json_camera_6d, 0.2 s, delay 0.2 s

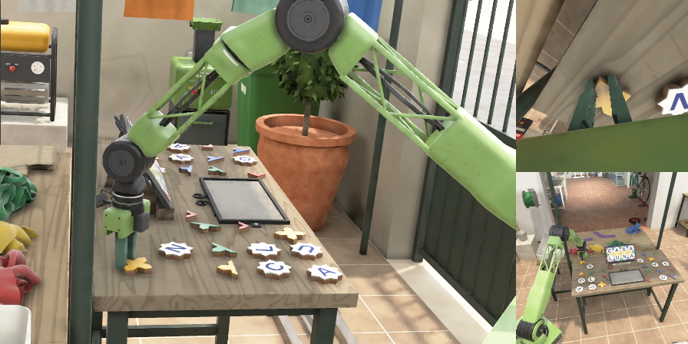R -279 200 1662, -9 95 29, 37 -24 90, 21. Base. Camera 699, 9 -95 -29
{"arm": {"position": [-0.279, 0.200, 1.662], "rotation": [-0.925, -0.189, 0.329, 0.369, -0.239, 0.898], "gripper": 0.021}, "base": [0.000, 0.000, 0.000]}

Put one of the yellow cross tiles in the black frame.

{"arm": {"position": [-0.270, 0.163, 1.661], "rotation": [-0.931, -0.187, 0.313, 0.352, -0.242, 0.904], "gripper": 0.009}, "base": [0.000, 0.000, 0.000]}
